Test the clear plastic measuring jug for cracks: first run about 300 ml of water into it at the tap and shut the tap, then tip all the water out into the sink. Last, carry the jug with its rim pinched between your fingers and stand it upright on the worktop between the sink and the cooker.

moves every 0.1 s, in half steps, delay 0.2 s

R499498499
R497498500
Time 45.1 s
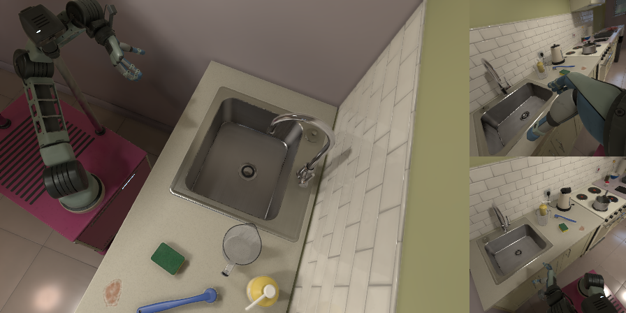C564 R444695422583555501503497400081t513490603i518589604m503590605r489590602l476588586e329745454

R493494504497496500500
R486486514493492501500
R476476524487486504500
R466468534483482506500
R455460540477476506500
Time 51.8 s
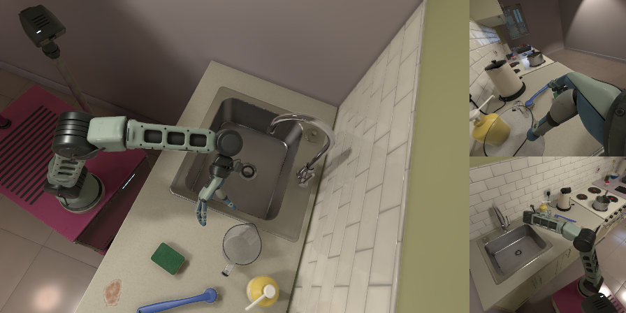C564 R512715303536559427410500456081t513490603i518589604m503590605r489590602l476588586e412689349

R507494490500512500500
hold
R499498499
hold
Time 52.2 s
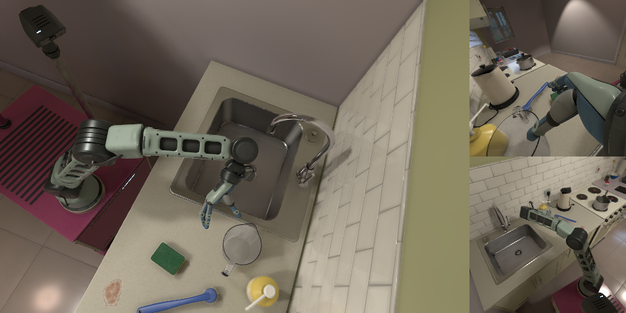C564 R515714299525560424405500469081t513490603i518589604m503590605r489590602l476588586e423695347

hold
R501522476t500504501i500496501m500496500r500496500l500497502
R504546450t500512501i500488501m500488500r500488500l500491504
R504556439t500511501i500487501m500488500r500488500l500491504
R501552445t500513500i500488500m500488500r500489500l500492504
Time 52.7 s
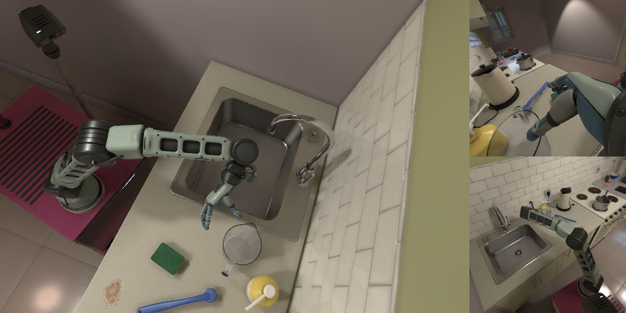C564 R515716297525560424405500469081t513490603i518588605m503589605r489589602l476587586e424695347

R503550452t500511500i500489500m500488500r500488500l500491502
R504544462t500512500i500489500m500488500r500488500l501484502
R504538473t500513500i500489500m500488500r500488500l501486501
R504532482t500511500i500490500m500489500r500489500l500490500
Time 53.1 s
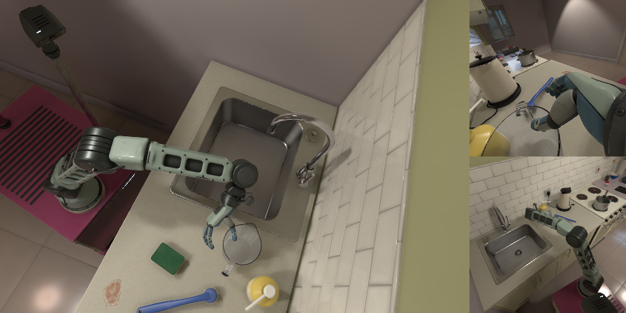C564 R516728285525560424405500469055t513505605i518572606m503574605r490574602l476577591e426697342

R501520490t500507499i500496499m500498499r500494500l500497500
R500510494t500500499i500497500m500497500l500498500
R499504499t500502500i500497500r500499500
Rt501512497i500491498m500495499r500499500
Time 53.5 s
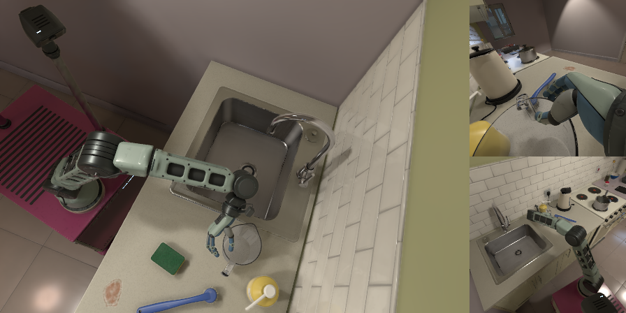C564 R517735280525560424405500469030t513518605i518560605m503561605r490561602l477562592e428698340

Rt500502500i500498500m500499500
Rt501511498i500495499m500496499
Rt499498502i500499501m500497501r500496500l500496500
Rt500500501i500497500m500496500r500495500l500495500
